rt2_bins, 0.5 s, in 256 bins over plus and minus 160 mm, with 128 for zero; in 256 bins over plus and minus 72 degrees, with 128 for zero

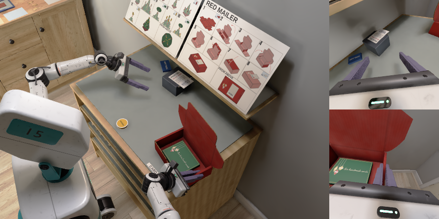R 554 -122 65, 83 5 -55, 6 -100 0, 9. L 573 448 106, 74 -33 -58, -46 -88 -8, 114. Base. Camera 188 -565 1190, 27 57 -78, 90 -44 -1

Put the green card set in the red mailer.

0 128 128 128 128 128 128 242 199 214 104 117 119 163 29 128 128 128
